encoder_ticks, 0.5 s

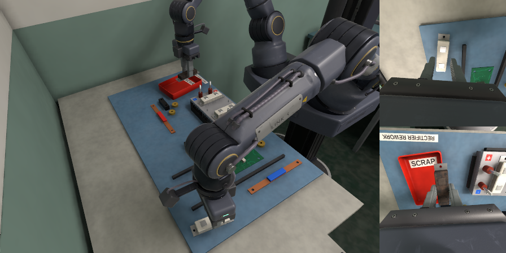R joints -1 19 -1 108 -24 55 9, 421 -246 103, 0 0 -100, -9 100 0, 25. L joints -1 62 -13 40 -9 77 -14, 664 265 54, -1 0 -100, -20 -98 0, 33. Torso joints 453. Base. Camera 805 458 551, -34 -65 -68, -85 52 -6
2040,2264,2039,3278,1774,2678,2149,25,2037,2759,1905,2505,1943,2920,1885,33,453,0,0,2048

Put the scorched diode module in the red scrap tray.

2121,2294,2013,3278,1768,2615,2042,0,2038,2759,1905,2505,1942,2916,1885,33,454,0,0,2048
